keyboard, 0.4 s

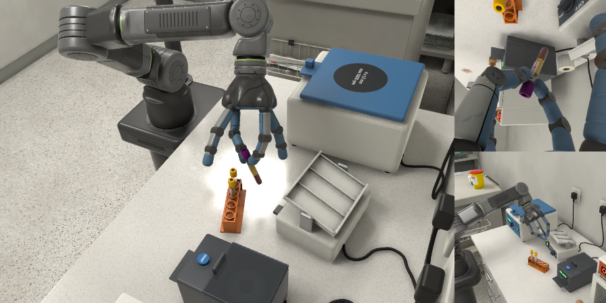R -8 540 554, -9 80 -60, 63 -42 -65, 7, tips 0 -10 146, 90 0 145, 0 14 146, -90 0 145. Camera 1628, -6 69 73, 100 9 0

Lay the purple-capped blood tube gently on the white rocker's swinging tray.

> d42 r2 s4 k1 e14 l28 x7
